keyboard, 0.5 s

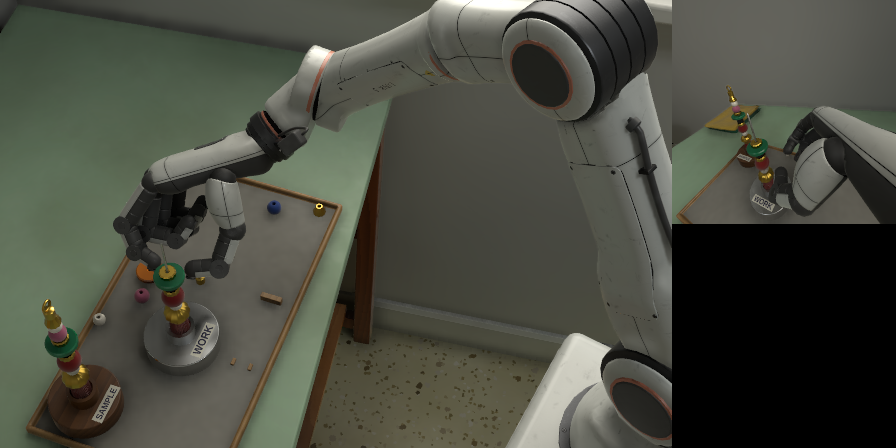R -194 1037 689, -21 74 -64, -97 -10 20, 14, tips 25 42 155, 24 92 157, 9 62 105, -14 57 94, -31 56 84. Base. Camera 1144, 0 80 59, 100 0 0

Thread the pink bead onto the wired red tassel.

> a35 f62 w20 i10 q3 l2
